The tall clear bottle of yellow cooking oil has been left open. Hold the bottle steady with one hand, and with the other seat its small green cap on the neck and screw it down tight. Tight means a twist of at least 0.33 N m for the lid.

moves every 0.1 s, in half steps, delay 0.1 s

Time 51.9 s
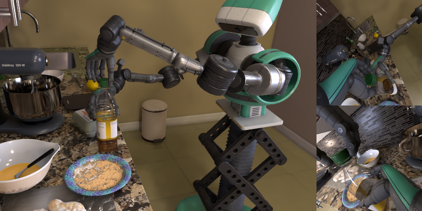C525 R457616486528547416405500469069t514497625i521581625m504581626r487580622l473579609e521617596 L460584485500600500556500417048t518485624i520420625m504422625r488423622l472420610e547564450

Rt500505501i500496500m500498500r500499500 L500484500t498507501i501494500m500493500r500492500l500492500
Rt500499500i500501500m500501500r500501500l500501500 L503468499499498502500t499511501i500489500m500489500r500488500l501492500
R500500500t500499500i500501500m500501500l500502500 L506458500501490504500
Rt500499500i500501500m500502500r500502500l500503500 L513456500502482507500i500495500l500496499e524478474
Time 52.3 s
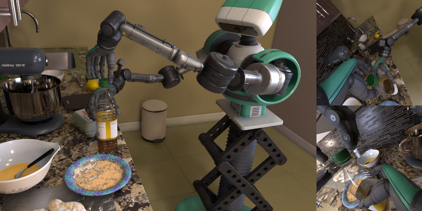C525 R457616486528547416405500469074t514494625i521583625m504583626r487581622l473579609e521617596 L460580485499600500557500418064t515492625i521413626m504414625r487413622l473412609e547562451

Ri500501500m500502500r500502500l500503500 L520460498502478507500r500499500
Rt500498500i500506500m500507500r500507500l500507500 L528464499504476508500
Rt500498499i500519499m500519499r500519499l500513498 L534470501503474510500
R499498497t501497499i499522497m500524498r500522499l500518495 L538474500503474510500
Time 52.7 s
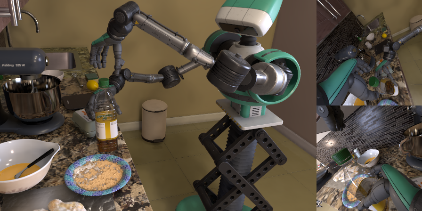C525 R457616486528547416405500469088t515489623i521591626m504592626r487590623l472588609e521617596 L465571485493600501571506430070t515496625i521411626m504411625r487410622l472409608e556559441

Ri500514499m500516499r500515499 L542480502504474508500
Rt500498500i500505499m500506500r500507499l500509495 L544486500504476508500
R500498500l499506497 L546492501502476507500
R499496502m500499500 L546492503504474508500
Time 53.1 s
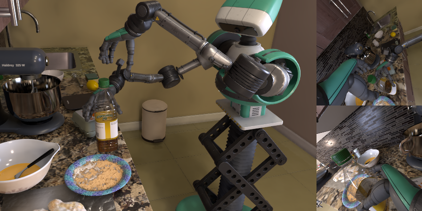C525 R457616486528547416405500469096t515487623i521606624m504608625r487606621l473600605e521617596 L473568485487599502581512443070t515496625i521411626m504411625r487410622l472409608e563559435

R495496513t501501500l499504498 L546494503504474508500
R490494528 L546496503503476510500
R485492545 L546498503501476509500e543492479
R480488559t501502501 L546498503502476507500
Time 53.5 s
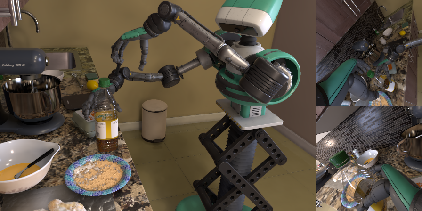C525 R455615490528547416405500469096t515486622i521606624m504607625r487606621l472604602e521616598 L482567486480598501589519459070t515496625i521411626m504411625r487410622l472409608e573559428

R475482574t500501501 L539496503502480505500
R475478580 L529498501502484505500
R475476574 L515500501
R479476562
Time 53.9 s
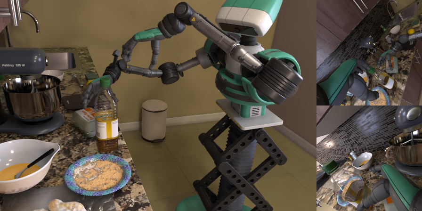C525 R450611505528547416405500469096t515488623i521606624m504607625r487606621l472604602e521615606 L489566486475597499593524472070t515496625i521411626m504411625r487410622l472409608e580558425

R484478547
R489482532
R494488517 L502500501500500500500
hold
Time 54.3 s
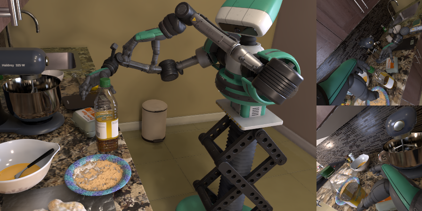C525 R447607514528547416405500469096t515488623i521606624m504607625r487606621l472604602e520613612 L489566486476597499593523472070t515496625i521411626m504411625r487410622l472409608e580558425

hold
hold
hold
hold
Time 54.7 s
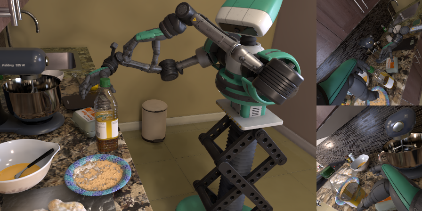C525 R447607514528547416405500469096t515488623i521606624m504607625r487606621l472604602e520613612 L490567486476597499593523472070t515496625i521411626m504411625r487410622l472409608e580558425

hold
hold
hold
hold
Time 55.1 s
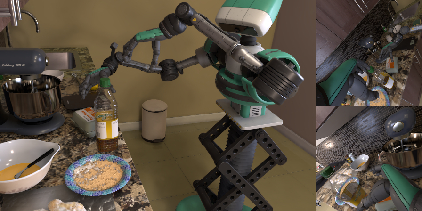C525 R447607514528547416405500469096t515488623i521606624m504607625r487606621l472604602e520613612 L490567486476597499593523472070t515496625i521411626m504411625r487410622l472409608e580558425

hold
hold
hold
hold
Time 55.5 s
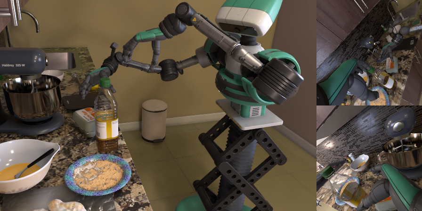C525 R447607514528547416405500469096t515488623i521606624m504607625r487606621l472604602e520613612 L490567486476597499593523472070t515496625i521411626m504411625r487410622l472409608e580558425

done
